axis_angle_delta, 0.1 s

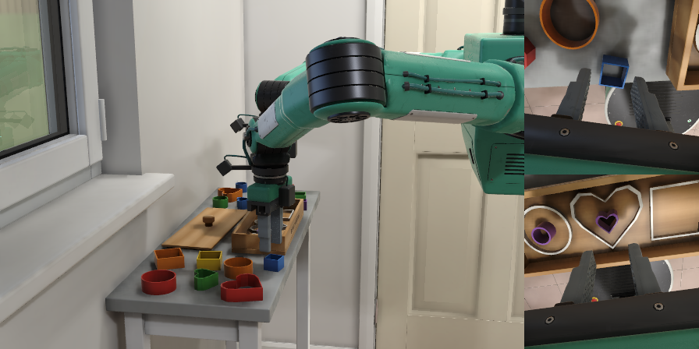R 550 -2 102, 0 0 -100, 3 -100 0, 35. L 523 215 57, 0 0 -100, -24 -97 0, 43. Base. Camera 296 1447 484, 19 -96 -23, -98 -19 -1

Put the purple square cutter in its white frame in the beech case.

right position: -0.9 -5.4 0.0; rotation: -0.11 0.33 0.94 1.6; gripper: 3.5
left position: -0.1 0.0 -1.2; rotation: -0.73 -0.68 0.03 0.3
base: 0.0 0.0 0.0
